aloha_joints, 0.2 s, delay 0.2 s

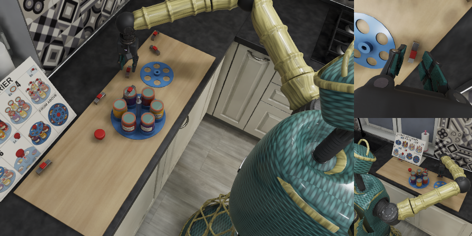R joints 108 38 62 89 -75 -74 -69, 838 -210 982, 0 -1 -100, 91 42 0, 42. Torso joints 678. Base. Camera 233 544 2036, 22 -51 -83, -84 -54 11
[1.879, 0.656, 1.078, 1.546, -1.317, -1.288, -1.209, 0.38, 0.678, 0.000, 0.000, 0.000]

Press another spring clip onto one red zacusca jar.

[1.851, 0.656, 1.083, 1.546, -1.334, -1.270, -1.209, 0.38, 0.678, 0.000, 0.000, 0.000]
